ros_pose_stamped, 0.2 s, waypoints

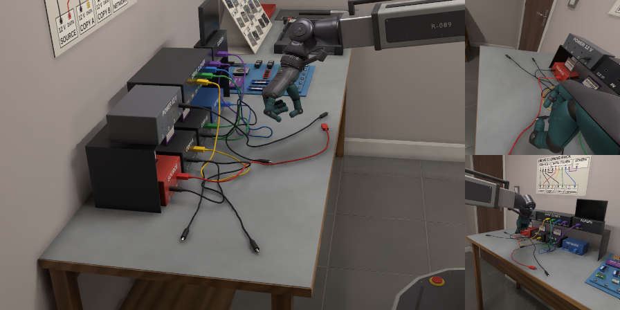R 587 181 119, -24 13 -96, 58 81 -4, 11, tips 17 27 104, 17 69 105, 6 36 87, -8 31 78, -18 32 71. Base. Camera 94 1558 777, 38 -80 -46, -91 -41 -4
pose: {position: {x: 0.5868, y: 0.1813, z: 0.1191}, orientation: {x: -0.307, y: -0.942, z: -0.023, w: 0.135}}
gripper: {position: 0.0108}
thumb: {thumb_x: 0.0174, thumb_y: 0.0267, thumb_z: 0.1038}
index: {index_x: 0.0174, index_y: 0.0687, index_z: 0.1048}
middle: {middle_x: 0.0063, middle_y: 0.0363, middle_z: 0.0870}
ring: {ring_x: -0.0085, ring_y: 0.0314, ring_z: 0.0785}
little: {little_x: -0.0181, little_y: 0.0321, little_z: 0.0705}
base: {forward: 0.0000, left: 0.0000, turn_left: 0.000}

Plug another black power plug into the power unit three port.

pose: {position: {x: 0.5729, y: 0.1853, z: 0.1080}, orientation: {x: -0.228, y: -0.965, z: -0.008, w: 0.128}}
gripper: {position: 0.0110}
thumb: {thumb_x: 0.0173, thumb_y: 0.0265, thumb_z: 0.1038}
index: {index_x: 0.0169, index_y: 0.0688, index_z: 0.1046}
middle: {middle_x: 0.0061, middle_y: 0.0357, middle_z: 0.0869}
ring: {ring_x: -0.0085, ring_y: 0.0312, ring_z: 0.0780}
little: {little_x: -0.0179, little_y: 0.0322, little_z: 0.0711}
base: {forward: 0.0002, left: -0.0001, turn_left: 0.000}
